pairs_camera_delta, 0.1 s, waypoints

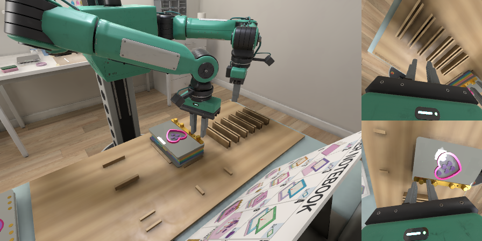R 56 34 606, 1 84 55, -83 -30 47, 24. L 210 -91 736, 1 84 54, -38 50 -78, 24. Base. Camera 449, 0 -84 -55

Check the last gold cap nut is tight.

R: position x=-1 y=-5 z=-1 rotation rx=+0.1 ry=-5.7 rz=-3.5 | L: position x=+0 y=+0 z=+0 rotation rx=+0.3 ry=-0.1 rz=+0.4 | base forward=+0 left=+0 turn_left=+0.0
